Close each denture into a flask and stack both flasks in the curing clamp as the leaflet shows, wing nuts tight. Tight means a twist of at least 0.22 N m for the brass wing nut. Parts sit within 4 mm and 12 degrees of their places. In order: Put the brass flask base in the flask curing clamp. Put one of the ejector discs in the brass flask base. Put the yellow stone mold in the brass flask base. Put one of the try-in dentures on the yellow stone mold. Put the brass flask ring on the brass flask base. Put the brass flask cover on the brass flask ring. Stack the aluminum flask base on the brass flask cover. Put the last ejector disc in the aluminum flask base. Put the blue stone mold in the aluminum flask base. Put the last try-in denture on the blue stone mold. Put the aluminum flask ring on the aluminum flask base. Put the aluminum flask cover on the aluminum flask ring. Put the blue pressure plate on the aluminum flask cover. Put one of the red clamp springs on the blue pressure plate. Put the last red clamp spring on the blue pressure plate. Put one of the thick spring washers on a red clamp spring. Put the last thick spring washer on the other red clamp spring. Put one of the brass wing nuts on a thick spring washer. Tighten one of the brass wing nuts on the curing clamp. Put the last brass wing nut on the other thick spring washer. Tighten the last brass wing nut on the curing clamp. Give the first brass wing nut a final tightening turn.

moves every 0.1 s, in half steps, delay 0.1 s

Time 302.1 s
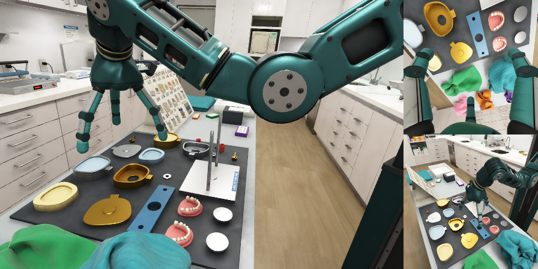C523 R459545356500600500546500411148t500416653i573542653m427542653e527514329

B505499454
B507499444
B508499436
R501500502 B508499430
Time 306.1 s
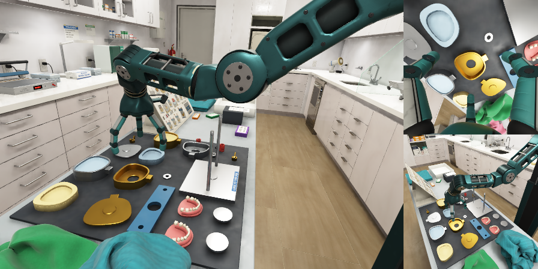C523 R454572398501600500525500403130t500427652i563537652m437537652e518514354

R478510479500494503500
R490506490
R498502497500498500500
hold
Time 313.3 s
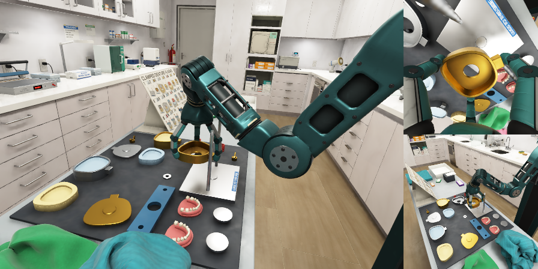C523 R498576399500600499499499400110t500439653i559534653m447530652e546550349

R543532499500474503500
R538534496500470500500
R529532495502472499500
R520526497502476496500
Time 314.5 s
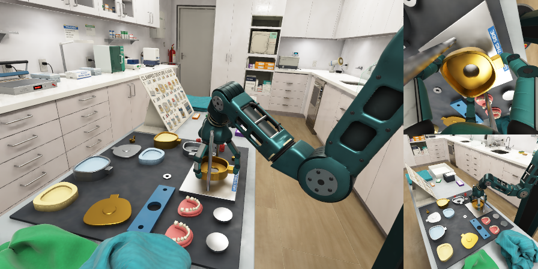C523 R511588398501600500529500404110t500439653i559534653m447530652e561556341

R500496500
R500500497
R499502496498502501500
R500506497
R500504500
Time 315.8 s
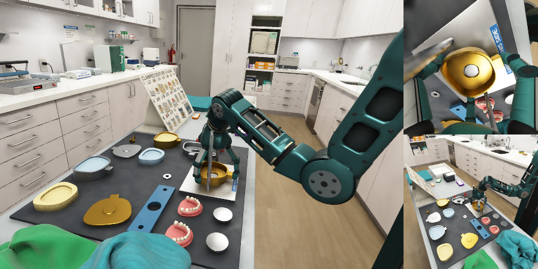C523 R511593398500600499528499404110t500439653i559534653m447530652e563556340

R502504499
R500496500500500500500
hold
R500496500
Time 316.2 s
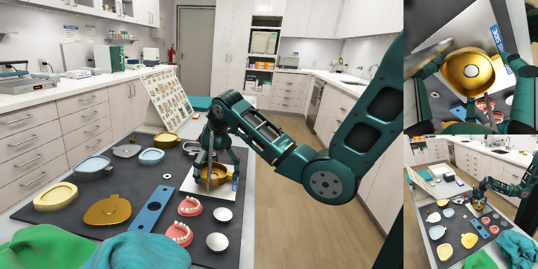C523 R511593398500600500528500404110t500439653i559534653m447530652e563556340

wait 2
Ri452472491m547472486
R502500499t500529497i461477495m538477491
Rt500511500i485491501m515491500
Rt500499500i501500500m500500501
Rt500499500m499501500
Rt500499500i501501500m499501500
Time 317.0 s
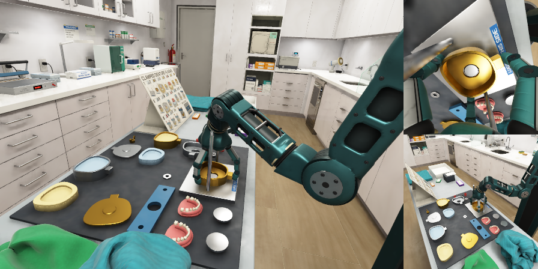C523 R511593398500600500528500404114t500437653i560535652m446531653e563557340

Rt500499500i501501501m499501500
Rt500495500i504502501m496503500
Rt500489499i507504500m491505500
Ri505503500m493504500
Rt500495500i502501500
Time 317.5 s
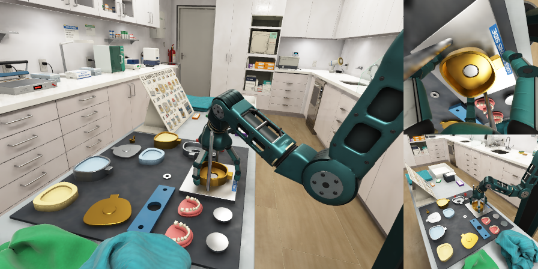C523 R511593398500600500528500404128t500429652i566538653m439535653e563557340

Ri498499500
Rt500502501i497498500
Rt500501500i496498500
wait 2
R500486500
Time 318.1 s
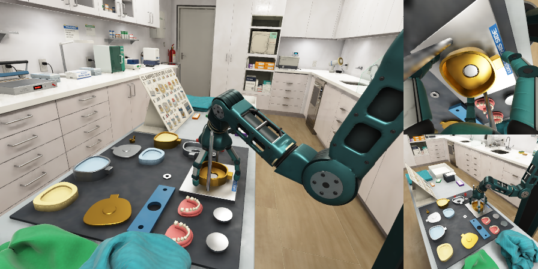C523 R511593397500600500528500404129t500427653i563536653m437536653e563557340

R499468498t500502500i499499500m502499500
R495442497497500500500t500507500i494497500m507496500
R492422493496500501500t500511500i491495500m510494500
R488414484494498499500t500510500i491495500m510494500
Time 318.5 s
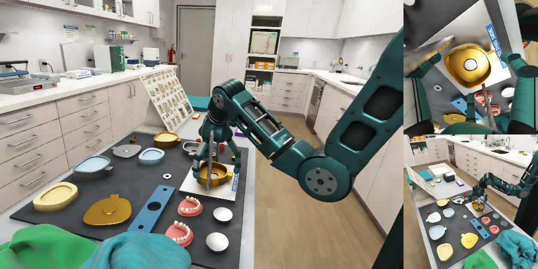C523 R510585397500600499528499404121t500431653i560535653m441534653e561556341

R483418472494498499500t500507500i491495500m510494500
R481430459496494498500t500505500i491495500m510494500
R483442450499492498500t500505500i491495500m510494500
R486460443502490499500t500506500i491495500m510494500
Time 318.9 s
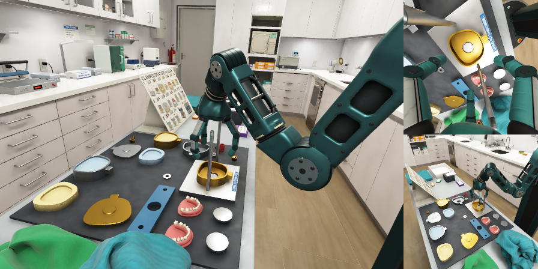C523 R507569390500600496531497405097t500441653i549528653m453527653e553553345

R489474437503488498500t500508500i490494500m510494500
R491494431503486498500t500508500i490494500m510494500
R492508422504486499500t500508500i490494500m505497500
R499524417506490498500t500511500i495497500m504498500
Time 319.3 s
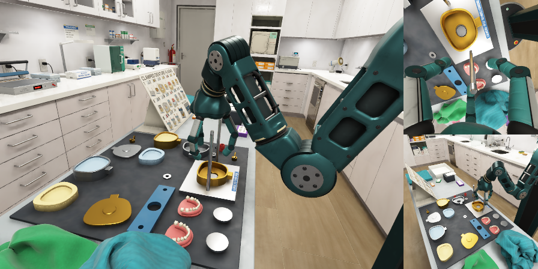C523 R505565377501600500539499408073t500450653i538522653m464521653e551554341

R506536417506494498500t500504500i498499499
R516544426507502499500t500509498i488493496m513493496
R524544443506510501500t500502500i499499500m501500500
R529542462501518502500t500505500
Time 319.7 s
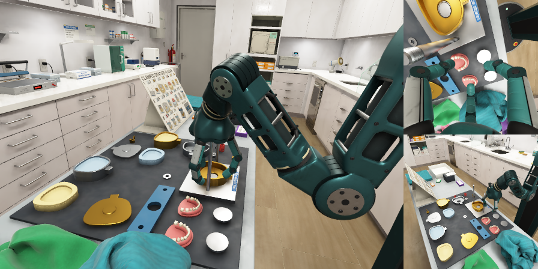C523 R507572361502600505541504409055t500459652i530517651m471517651e561557331

R528540478498524504500
R525542490495530504500
R524540499494532502500
R518534504494530502500
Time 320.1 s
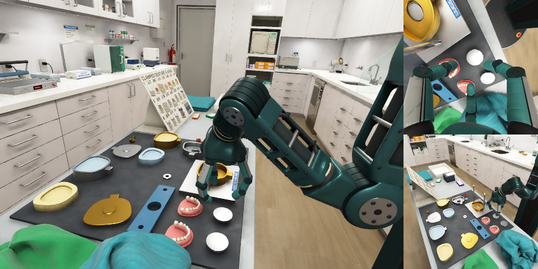C523 R512581356501600503523503403059t500462652i533519653m467519653e571558328

R512528506496526501500
R505520503496518501500
R502512503497512500500
R501506502
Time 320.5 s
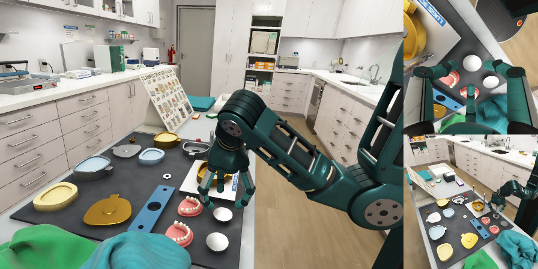C523 R515586357500600500507500400059t500462652i533519653m467519653e573559328

hold
hold
hold
R500510500
R500520500
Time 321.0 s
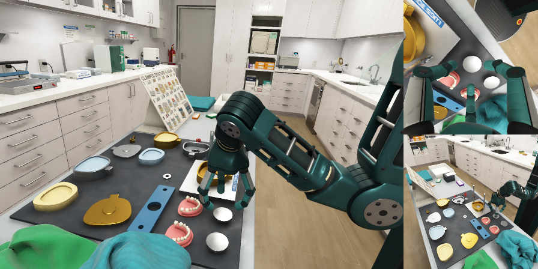C523 R515587357500600500505500400059t500462652i533519653m467519653e573559328

R500530500
R500534500
R502532499
R502526499t500502500i497498500m503498500
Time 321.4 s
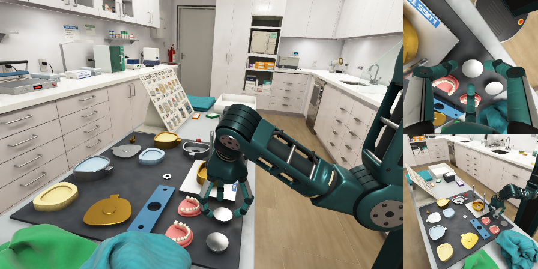C523 R515593357501600500505500400059t500462652i533519653m467519653e576559327

R500518500t500505500i495497500m505497500
R500512500
Rt500504501i495497500m505497500
Rt500504501i499500500m505497500
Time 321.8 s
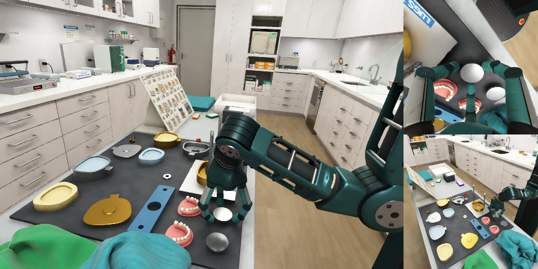C523 R515597357501600500506500400050t500466652i529517653m472516653e577559327

Rt500505500m505497500
Rt500506500m501500500
Rt500502499i498499499m502499499
Rt500513495i482489493m517491493
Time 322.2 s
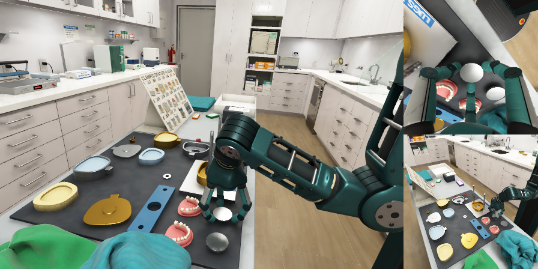C523 R515597357500600500506500400045t500471653i529517653m474515653e577559327

Rt500524488i467481482m532482481
Rt500533482i459477472m540477471
Rt500531483m539478472
hold
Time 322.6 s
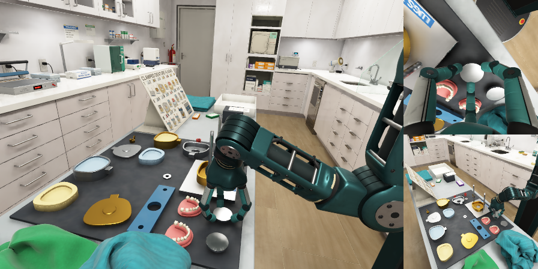C523 R515597357500600500506500400040t500473651i527516652m477514652e577559327

R500498500t500530484m538479473
R502486503m538479473
R506470508500502500500
R513460520500506500500
R520456535500508500500
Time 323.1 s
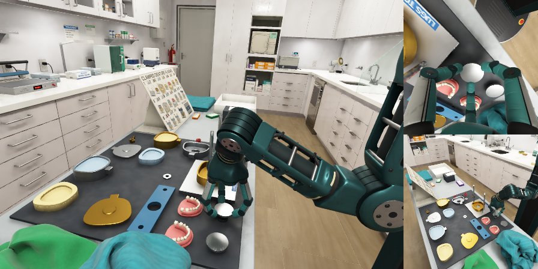C523 R516593358500600500505500400040t500473651i527516652m477514652e577559327

R533456558499510498500
R542456576499512498500
R544456588500516500500i459477472m539479472
R539458589500518503500i459477472m539479472
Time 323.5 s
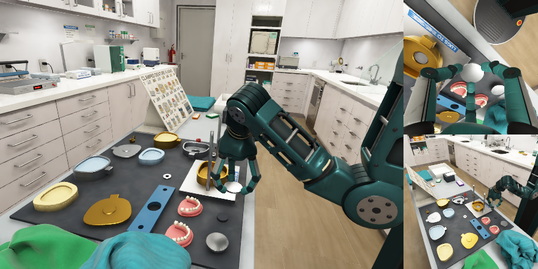C523 R523584371500600499497499400040t500473651i527516652m477514652e574559329

R529462579499520506500i459477472m539480473
R515466567499520506500i459478472m539480473
R495468552500518503500i459478472m539480473
R479470542497516500500i459478472m539480473
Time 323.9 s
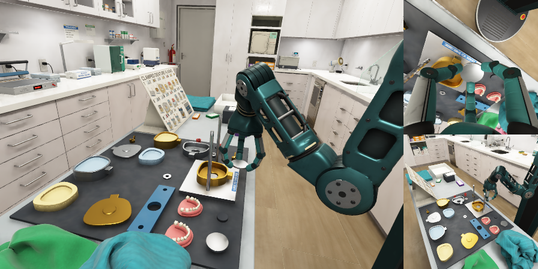C523 R528576387496600498483497402040t500473651i527516652m477514652e568558335

R462472530498510497500i459478472m539480473
R449474520501504494500i459478472m539480473
R447480506504494492500i459478472m539480473
R450488498503484490500i459478472m539480473
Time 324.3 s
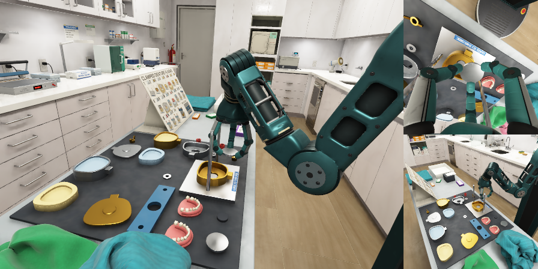C523 R519570393499600497477497403040t500473651i527516652m477514652e557555344

R458496498501476492500i459478472m539480473
R466504502498470491500t500529485i459478472m539480473
R476512509498470491500i459478472m539481473
R484520515497472492500i459478472m539481473
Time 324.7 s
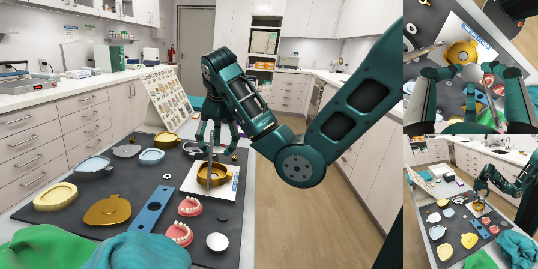C523 R511570392506600498495498400040t500473651i527516652m477514652e550552346

R492532522492478496500i459478472m539481473
R498542527490486497500i459478472m539481473
R503540520491494502500i459478472m539481473
R503530510492498503500i459478472m540481473
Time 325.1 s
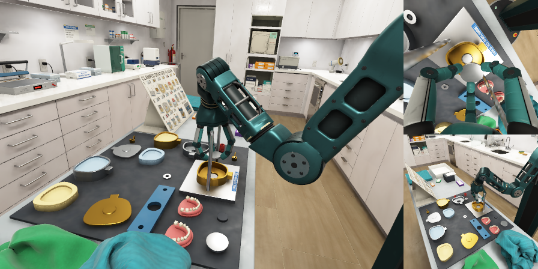C523 R510578397511599493508492401040t500473651i527515652m477514652e550552348

R502516503i459478472m540481473
Ri459478472m540481473
R500500500i459478472m540481473
Ri459478472m540481473
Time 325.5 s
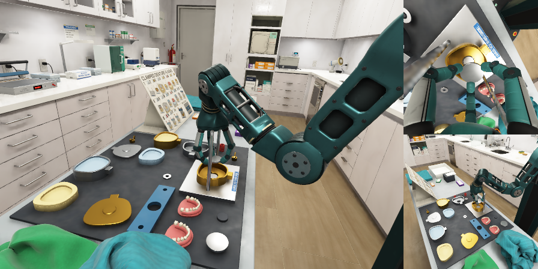C523 R510581398509599491509490401040t500473651i527516652m477514652e552552348

Ri459478472m540482473
Ri459478472m540482473
Ri459478472m540482473
R500502500i459478471m540482472
R498506501i458478471m540482472
R498510501500502500500i458478471m540482472
R500510500i458478471m540482472
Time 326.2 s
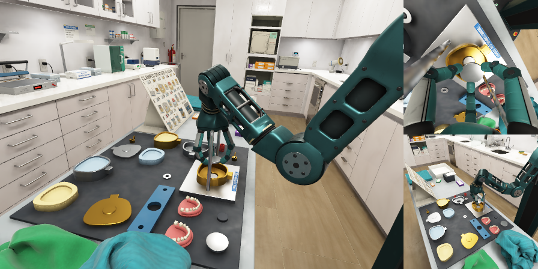C523 R510581398509599491509490401040t500473651i527515652m477514652e552552348

R500510500i458478471m540482472
R500510500i458478471m540482472
R500510500i458478471m540482472
R502510499i458478471m540482473
